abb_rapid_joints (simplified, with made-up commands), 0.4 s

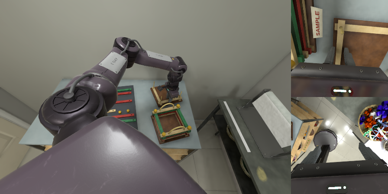R joints 1 138 13 118 -73 47 131, 381 -343 414, 0 0 -100, 0 -100 0, 110. L joints 82 44 -109 69 -65 3 94, 543 328 45, 0 0 -100, 40 92 0, 26. Torso joints 810. Base. Head 50 52. Camera 104 58 694, 39 47 -79, 77 -64 0
T_ROB_R: MoveAbsJ [1.3,137.6,13.1,118.1,-73.3,47.2,130.7], v10, fine, tool0;
T_ROB_R: g_MoveTo 110.0;
T_ROB_L: MoveAbsJ [81.9,43.6,-109.3,69.2,-64.6,2.9,93.8], v10, fine, tool0;
T_ROB_L: g_MoveTo 25.5;
Set_torso [810.4];
Set_base [0.0,0.0,0.0];
Set_head [50.1,51.9];

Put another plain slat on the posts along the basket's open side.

T_ROB_R: MoveAbsJ [1.3,137.5,13.1,118.3,-73.2,47.0,130.9], v10, fine, tool0;
T_ROB_L: MoveAbsJ [90.3,52.4,-108.1,82.3,-72.2,2.4,96.5], v200, fine, tool0;
Set_torso [811.8];
Set_base [0.1,0.0,0.0];
Set_head [50.0,51.9];
